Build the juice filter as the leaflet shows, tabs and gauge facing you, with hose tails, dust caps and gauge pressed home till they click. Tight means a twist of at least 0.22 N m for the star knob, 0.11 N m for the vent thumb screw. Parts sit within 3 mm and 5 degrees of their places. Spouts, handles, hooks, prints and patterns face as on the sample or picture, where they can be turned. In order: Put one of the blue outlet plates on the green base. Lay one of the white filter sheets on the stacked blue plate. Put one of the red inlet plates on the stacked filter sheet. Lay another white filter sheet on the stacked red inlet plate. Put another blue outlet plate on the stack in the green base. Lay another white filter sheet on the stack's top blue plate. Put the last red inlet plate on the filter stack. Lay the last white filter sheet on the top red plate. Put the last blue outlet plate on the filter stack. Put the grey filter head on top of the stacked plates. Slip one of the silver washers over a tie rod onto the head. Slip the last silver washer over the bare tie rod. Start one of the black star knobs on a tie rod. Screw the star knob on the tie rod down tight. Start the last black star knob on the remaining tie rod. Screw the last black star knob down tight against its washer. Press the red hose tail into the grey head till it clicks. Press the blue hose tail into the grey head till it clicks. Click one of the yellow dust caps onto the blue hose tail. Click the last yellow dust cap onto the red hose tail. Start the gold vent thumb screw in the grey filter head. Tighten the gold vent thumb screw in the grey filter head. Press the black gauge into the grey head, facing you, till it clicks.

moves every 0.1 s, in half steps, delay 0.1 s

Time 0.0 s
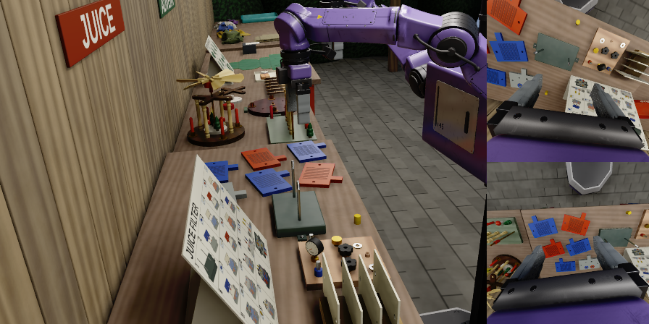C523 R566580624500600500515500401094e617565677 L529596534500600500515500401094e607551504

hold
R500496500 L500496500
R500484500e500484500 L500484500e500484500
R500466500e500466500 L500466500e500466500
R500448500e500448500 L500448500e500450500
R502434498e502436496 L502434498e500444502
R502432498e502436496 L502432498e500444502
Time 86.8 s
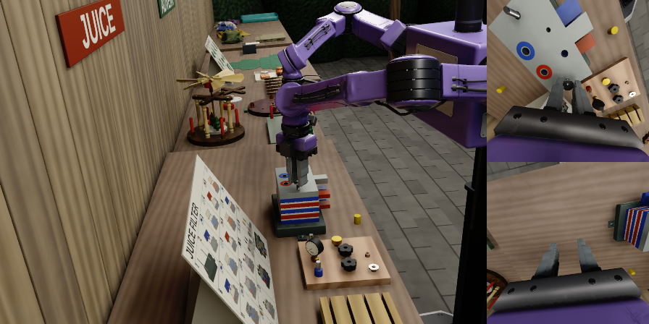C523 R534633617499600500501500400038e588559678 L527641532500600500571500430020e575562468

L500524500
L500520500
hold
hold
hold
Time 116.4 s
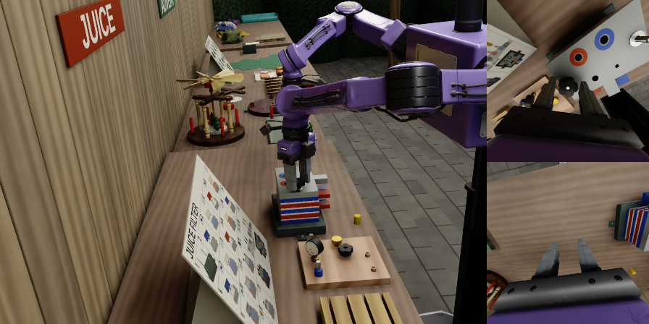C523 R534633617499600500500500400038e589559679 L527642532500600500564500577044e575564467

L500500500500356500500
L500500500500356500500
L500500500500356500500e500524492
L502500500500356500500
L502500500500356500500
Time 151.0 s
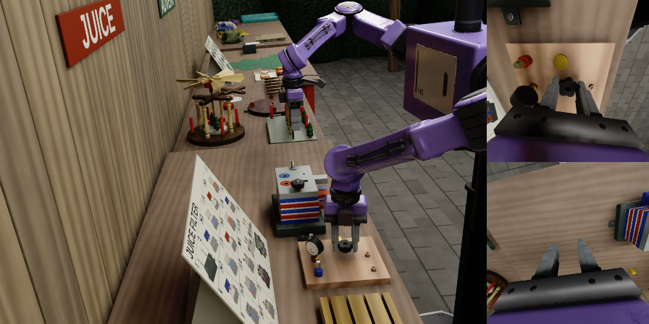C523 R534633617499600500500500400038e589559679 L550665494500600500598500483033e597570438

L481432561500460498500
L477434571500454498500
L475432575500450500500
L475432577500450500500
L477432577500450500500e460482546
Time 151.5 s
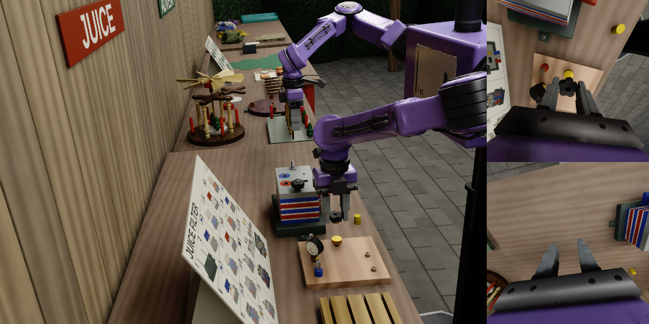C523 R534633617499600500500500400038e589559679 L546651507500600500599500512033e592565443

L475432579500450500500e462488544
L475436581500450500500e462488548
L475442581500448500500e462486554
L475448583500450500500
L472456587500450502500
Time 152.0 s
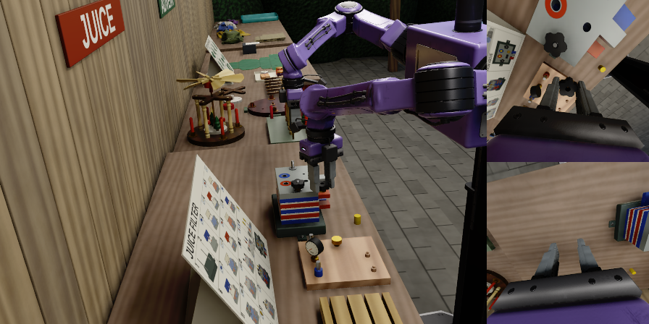C523 R534633617499600500500500400038e589559679 L541638523501600500589499546033e584562453

L472464589500450502500
L472472591500450500500
L470480595502450500500
L470488597502450500500
L468494599500448502500
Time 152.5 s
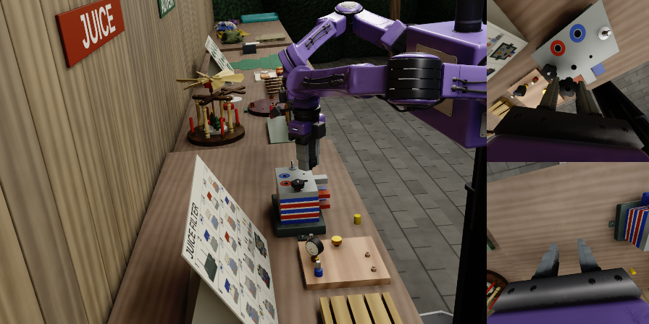C523 R534633617499600500500500400038e589559679 L535632541501600500567500574033e575560468

L468498599500450502500
L470498597500450502500
L472502591502454502500
L477510571502464502500
L484518549500476502500
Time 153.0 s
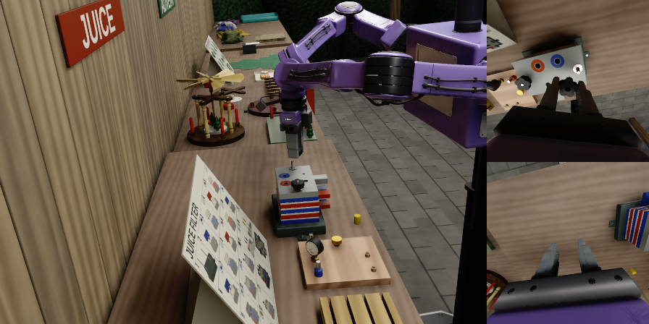C523 R534633617499600500500500400038e589559679 L528632561501600500537500593033e570563487

L491524526500488500500
L496522510
L498516502
hold
hold
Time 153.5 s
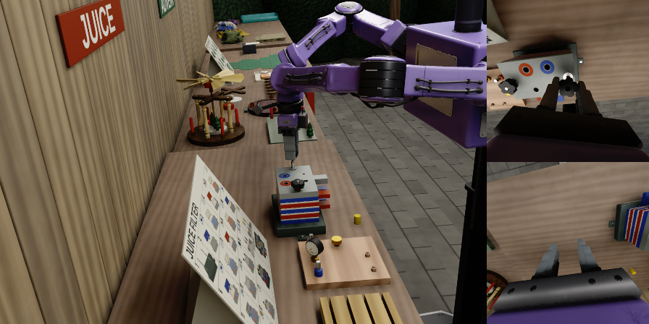C523 R534633617499600500500500400038e589559679 L527635565501600500530500595033e569566494

hold
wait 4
L500502500500498502500
L500506500
L500510500
L500510498
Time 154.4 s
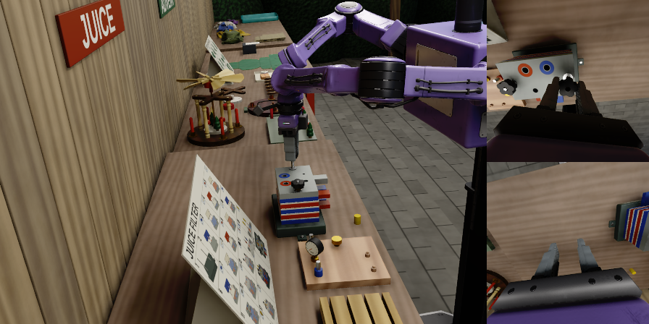C523 R534633617499600500500500400038e589559679 L527636565500600500529500596033e569567494

L500508500
hold
hold
hold
L500508500
L500516500
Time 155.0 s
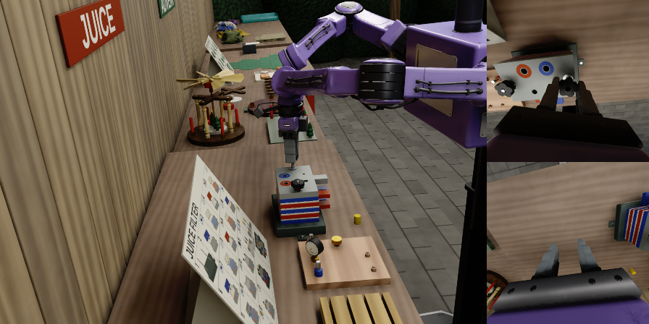C523 R534633617499600500500500400038e589559679 L527638565500600500529500596033e569567494

L500522500
L500522500
L500516500502500500500
hold
L500502500
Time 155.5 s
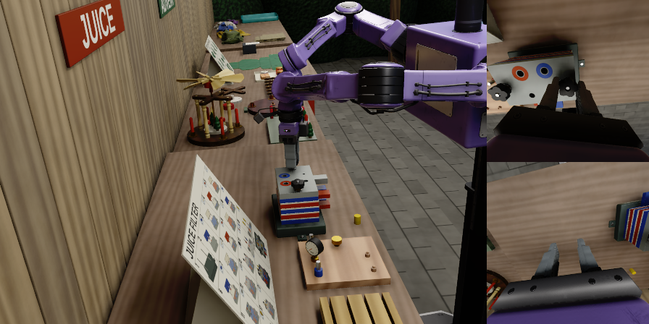C523 R534633617499600500500500400038e589559679 L527641565500600500529500596033e569570495

L500502500
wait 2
L500502500500546500500
L500502500500590500500
L500502500500626500500
L500502500500638500500
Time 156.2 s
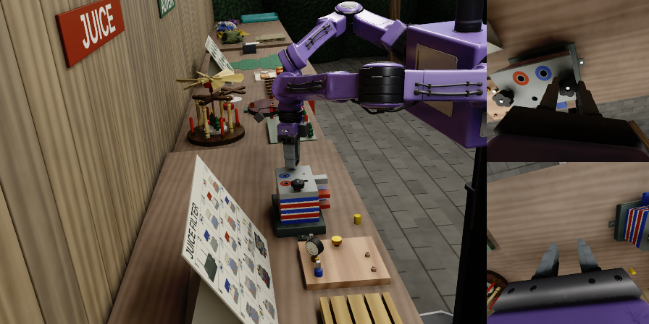C523 R534633617499600500500500400038e589559679 L527641565500600500547500588033e569569494

L500502500500642500500
L500502500500644500500
L500502500500644500500
L500502500500644500500
L500502500500644500500
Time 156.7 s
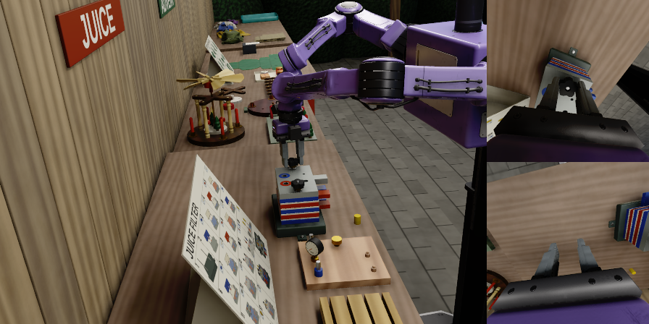C523 R534633617499600500500500400038e589559679 L527641565500600500598500520033e569567495

L500502500500644500500
L500502500500644500500
L500502500500644500500
L500502500500644500500
L500502500500644500500
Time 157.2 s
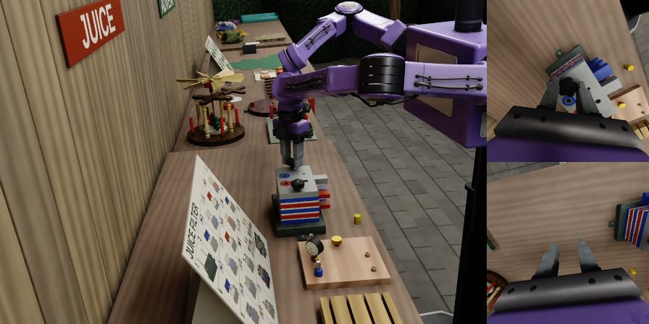C523 R534633617499600500500500400038e589559679 L527642565500600500561500421033e569566496

L500502500500644500500
L500502500500636500500
L500502500500600500500
hold
hold
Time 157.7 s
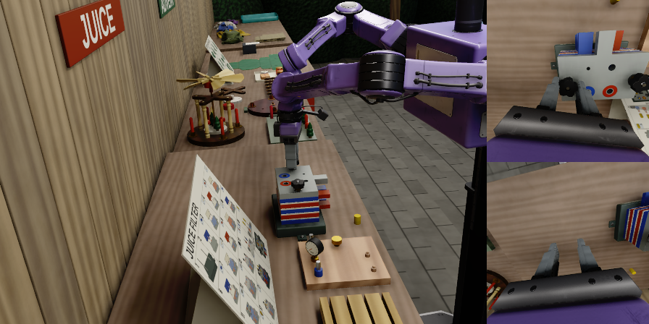C523 R534633617499600500500500400038e589559679 L527642565500600500471500404033e569564496

hold
hold
hold
L500502500500500500511
hold
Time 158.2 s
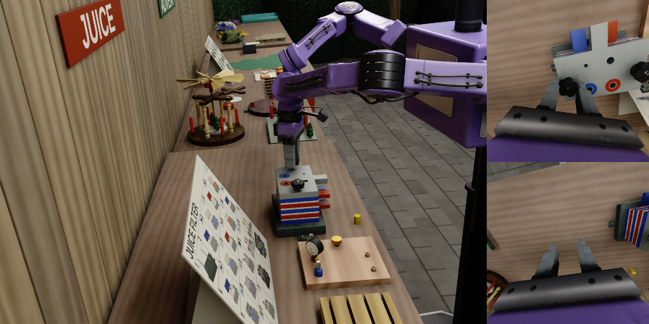C523 R534633617499600500500500400038e589559679 L527642565500600500462500407033e569564497

hold
hold
L502500500500476500500
L502500500500432500500
L502500500500392500500
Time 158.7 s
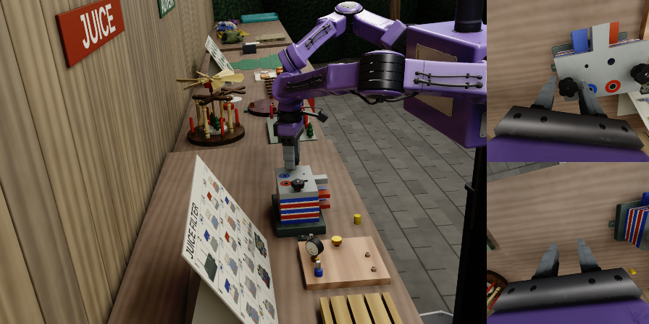C523 R534633617499600500500500400038e589559679 L527642565500600500468500405044e569565497

L500500498500368500500
L500500498500360500500
L500500500500358500500
L500500500500356500500
L500500500500356500500
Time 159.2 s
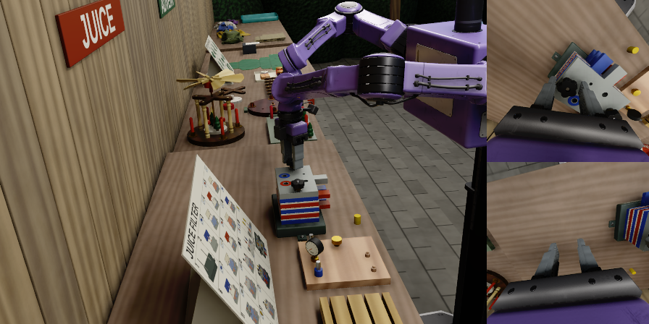C523 R534633617499600500500500400038e589559679 L527642565500600500555500417044e569566496

L500500500500356500500
L500500500500356500500
L500500500500356500500
L500500500500358500500
L500500498500358500500
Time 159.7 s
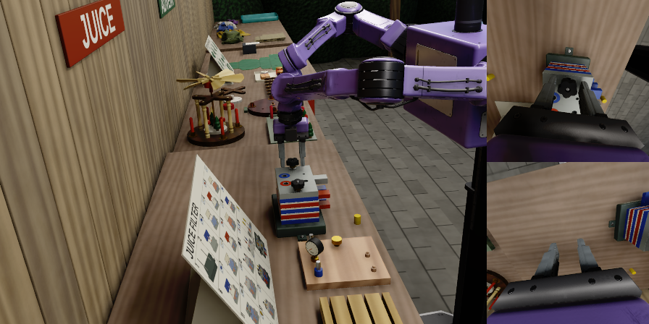C523 R534633617499600500500500400038e589559679 L527642565501600500600499503044e569567495

L500500500500356500500
L500498500500356502500
L500500500500356502500
L500500500500356500500
L500500500500356500500
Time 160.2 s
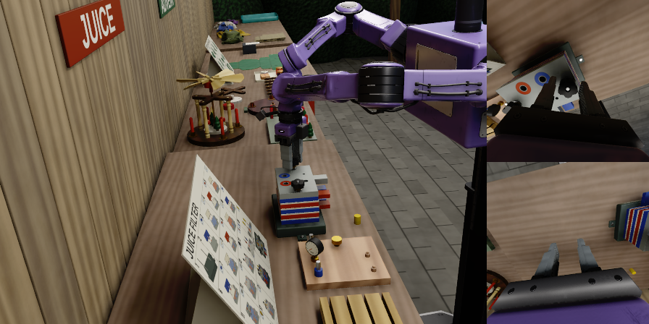C523 R534633617499600500500500400038e589559679 L527642565500600500551500586044e569569494

L500498500500356500500
L500500498500358500500
L502500500500358500500
L500500500500356500500
L500500500500356500500
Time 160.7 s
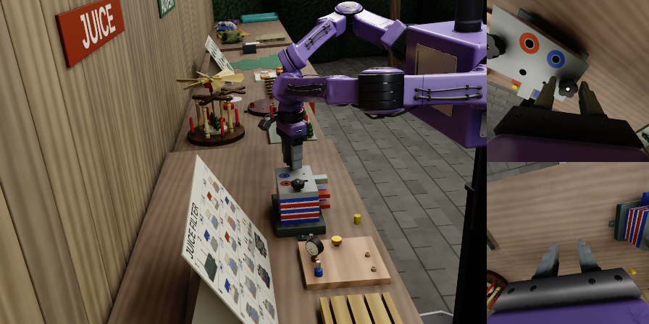C523 R534633617499600500500500400038e589559679 L527642565499600500464500593044e568572494

L500500498500356500500
L500500498500356500500
L500500498500356500500
L500500500500356500500
L500500500500356500500
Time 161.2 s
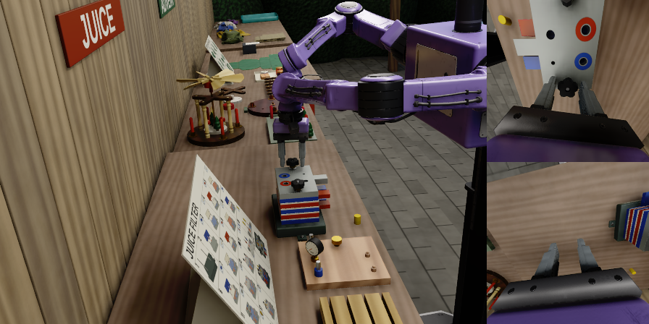C523 R534633617499600500500500400038e589559679 L527642565499600500400500508044e568575493

L500500500500380500500
L502500500500424500500
hold
hold
L500500500500498500460
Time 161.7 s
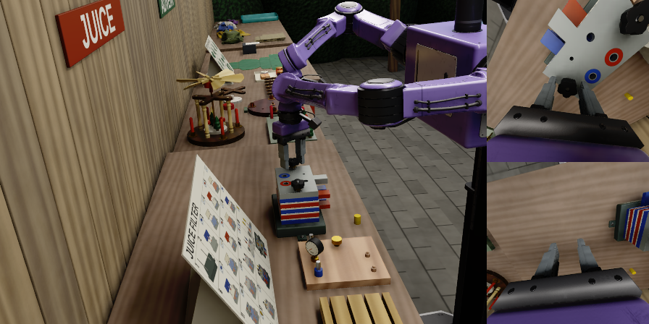C523 R534633617499600500500500400038e589559679 L527642565500600499415499448044e568578493

L500500500500500500460
L500500500500500500466
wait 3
L500500500500544500500
L500500500500590500500
L500500500500626500500
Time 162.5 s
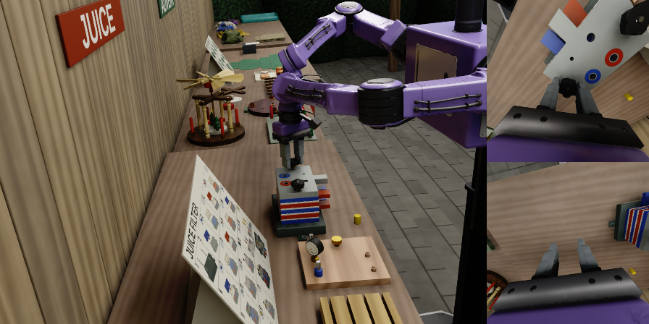C523 R534633617499600500500500400038e589559679 L527642565500600499415499448033e568578493

L500500500500638500500
L500500500500642500500
L500500500500644500500
L500500500500644500500
L500500500500644500500
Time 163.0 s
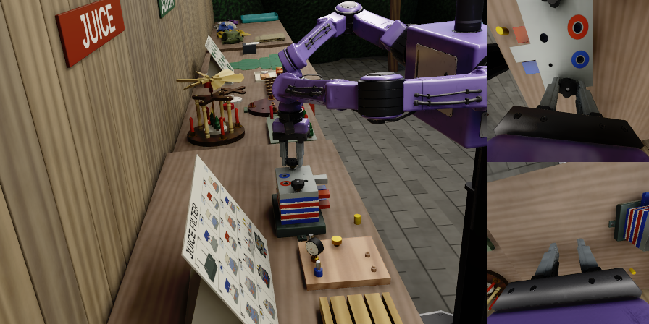C523 R534633617499600500500500400038e589559679 L527642565499600500409500541033e568574493

L500500500500644500500
L500500500500644500500
L500500500500644500500
L500500500500644500500
L500500500500644500500
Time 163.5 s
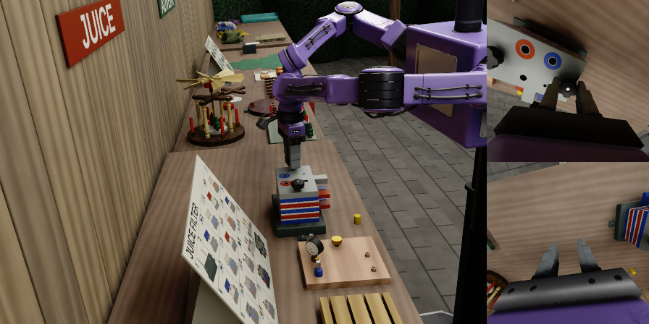C523 R534633617499600500500500400038e589559679 L527642565500600500486500599033e568571494

L500500500500644500500
L500500500500642500500
L500500500500642500500
L500500500500644500500
L500500500500644500500
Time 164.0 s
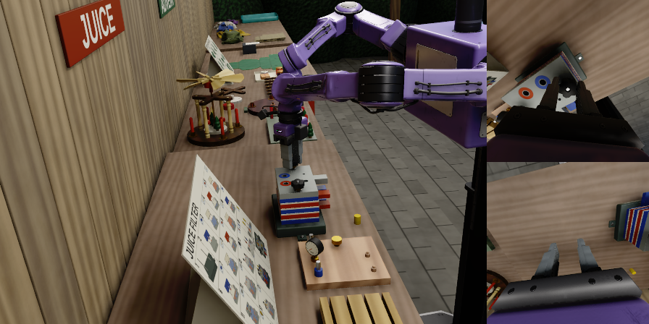C523 R534633617499600500500500400038e589559679 L527642565500600501576500565033e569569495

L500500500500644500500
L500500500500644500500
L500500498500644500500
L500500498500644500500
L500500498500644500500
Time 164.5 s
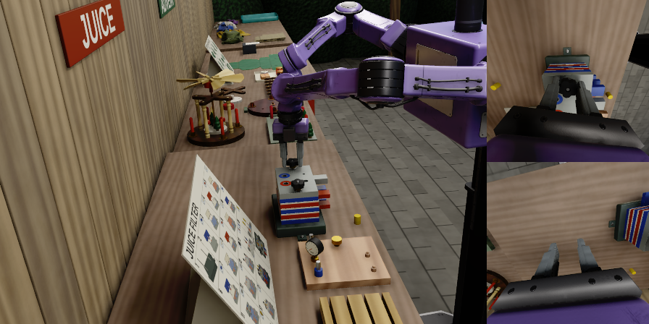C523 R534633617499600500500500400038e589559679 L527642565501600500595500470033e569567496

L500500498500644500500
L500500498500644500500
L500500500500644500500
L500500500500644500500
L500500500500636500500
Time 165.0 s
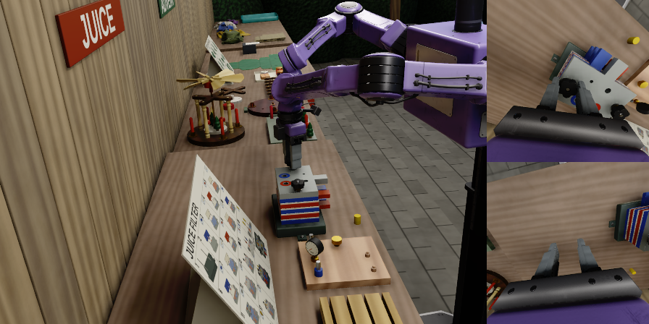C523 R534633617499600500500500400038e589559679 L527642565500600500525500403033e569565496

L500500500500598500500
L500500500500556500500
hold
hold
hold
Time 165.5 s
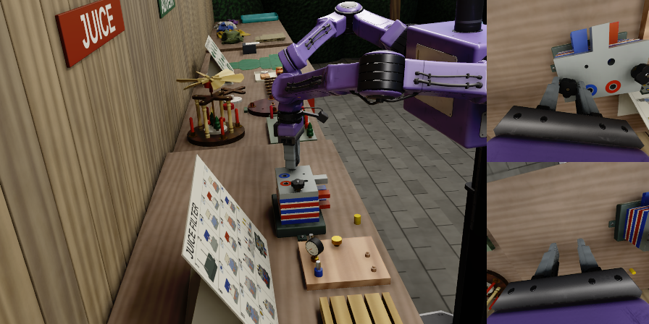C523 R534633617499600500500500400038e589559679 L527642565500600499463500407033e569565497

hold
L500500500500500500511
hold
hold
hold
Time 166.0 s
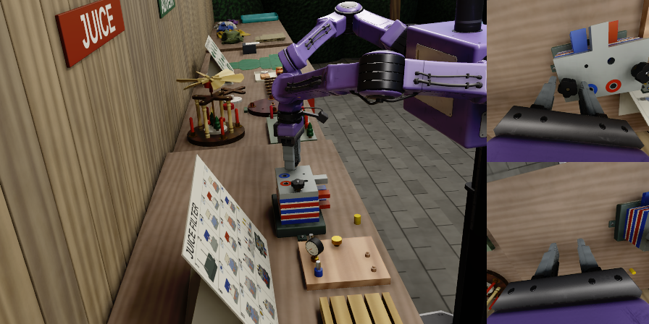C523 R534633617499600500500500400038e589559679 L527642565500600499462499408044e569565497

L500500498500476500500
L500500498500432500500
L500500500500392500500
L500500500500368500500
L500500500500360500500
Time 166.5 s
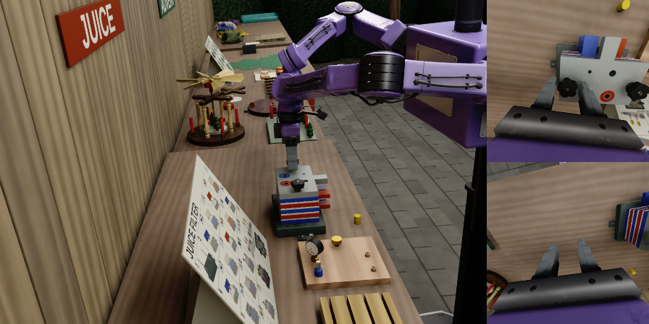C523 R534633617499600500500500400038e589559679 L527642565500600499499499400044e569565497

L500500500500358500500
L500500500500358500500
L500500500500356500500
L500500500500356502500
L500500500500356502500
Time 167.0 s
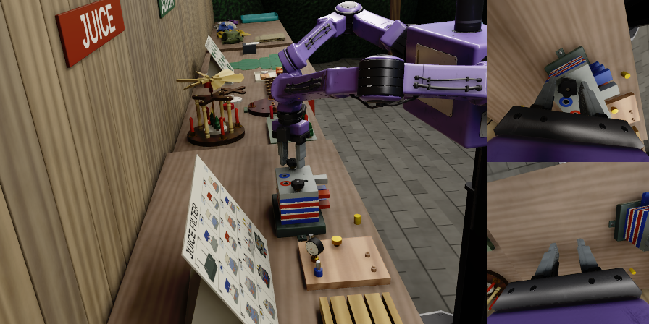C523 R534633617499600500500500400038e589559679 L527642565501600500584499445044e569567496

L502500500500356500500
L500498500500356500500
L500500498500356500500
L500500498500356500500
L500500500500358500500
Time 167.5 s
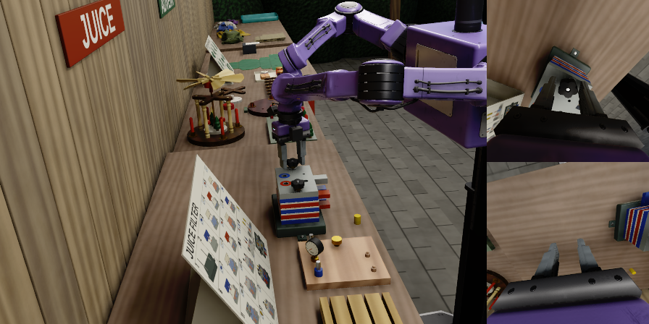C523 R534633617499600500500500400038e589559679 L527642565500600500591500542044e569568495

L500500500500358500500
L500500500500356500500
L500500500500356500500
L502500500500356500500
L500500500500356500500
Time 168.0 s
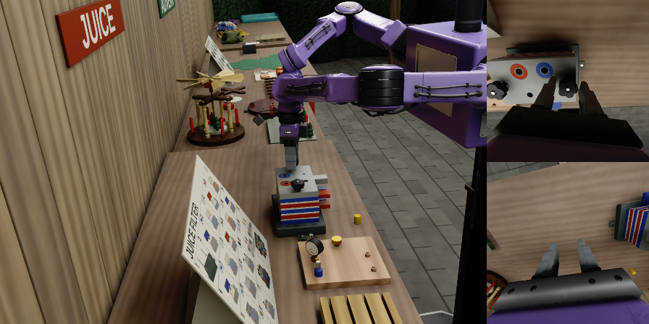C523 R534633617499600500500500400038e589559679 L527642565500600501513499599044e568571494

L500500500498356500500
L500498500498356500500
L500500500500358500500
L502500500500358500500
L500500498500356500500
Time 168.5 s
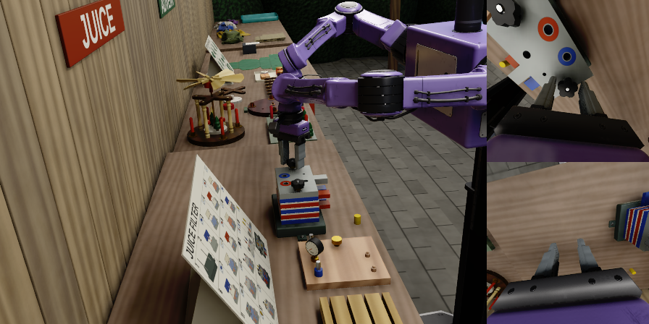C523 R534633617499600500500500400038e589559679 L527642565500600500430500571044e568573494

L500500498500356500500
L500500498500356500500
L500500500500356500500
L502500500500380500500
L500500500500424500500
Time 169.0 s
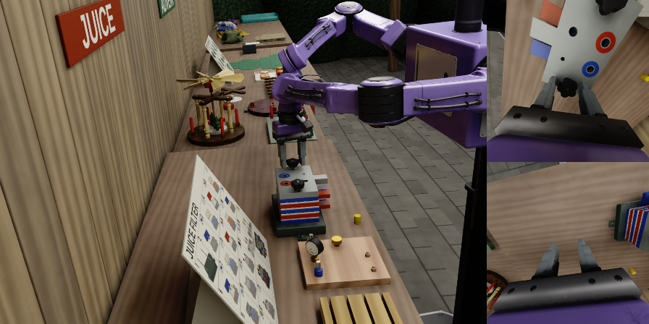C523 R534633617499600500500500400038e589559679 L527642565500600500405500469044e568577493

L500500500500464500500
hold
L502500500500498500460
L502500500500500500460
L500500500500500500463
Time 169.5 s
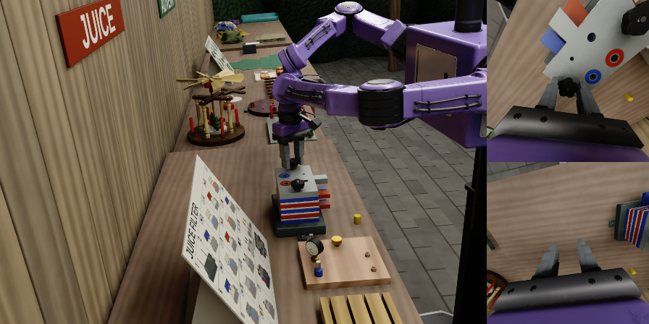C523 R534633617499600500500500400038e589559679 L527642565500600500415500447034e568578493

hold
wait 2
L500500500500546500500
L500500500500590500500
L500500500500626500500
L500500500500638500500
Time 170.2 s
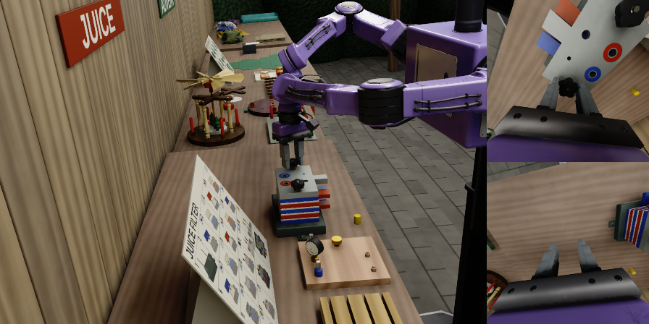C523 R534633617499600500500500400038e589559679 L527642565500600500406500465033e568578493

L500500500500642500500
L500500500500644500500
L500500500500644500500
L500500500500644500500
L500500500500644500500
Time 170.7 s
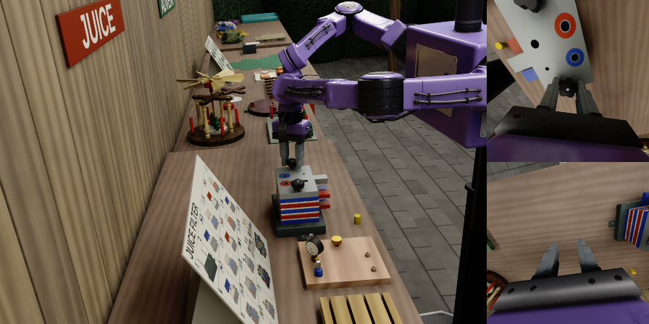C523 R534633617499600500500500400038e589559679 L527642565500600500419500558033e568574494

L500500500500644500500
L500500500500644500500
L500500500500644500500
L500500500500644500500
L500500500500644500500
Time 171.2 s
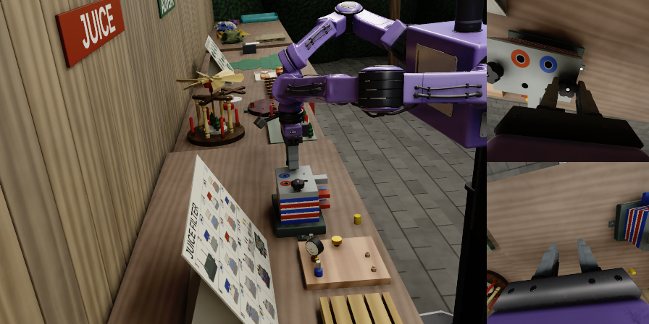C523 R534633617499600500500500400038e589559679 L527642565500600500506500600033e568571494

L500500500500644500500
L500500500500642500500
L500500500500644500500
L500500500500644500500
L500500500500644500500
